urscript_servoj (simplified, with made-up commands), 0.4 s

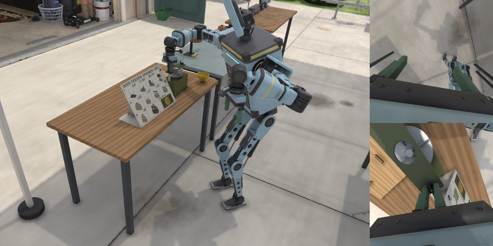R joints 93 82 -78 114 -93 88 -168, 393 -442 207, 0 1 -100, -34 94 1, 13. L joints 138 82 -96 107 -79 111 -154, 380 477 381, 0 0 -100, 0 -100 0, 110. Torso joints 464. Base. Camera 1042 1535 1134, -31 -77 -55, -94 34 5
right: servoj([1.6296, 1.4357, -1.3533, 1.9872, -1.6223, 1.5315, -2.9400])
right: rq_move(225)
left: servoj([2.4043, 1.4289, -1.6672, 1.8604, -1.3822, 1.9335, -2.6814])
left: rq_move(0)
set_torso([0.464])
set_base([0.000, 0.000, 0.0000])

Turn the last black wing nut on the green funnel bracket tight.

right: servoj([1.6063, 1.4366, -1.3285, 1.9886, -1.6265, 1.5329, -2.4321])
right: rq_move(255)
set_base([0.000, 0.000, 0.0001])
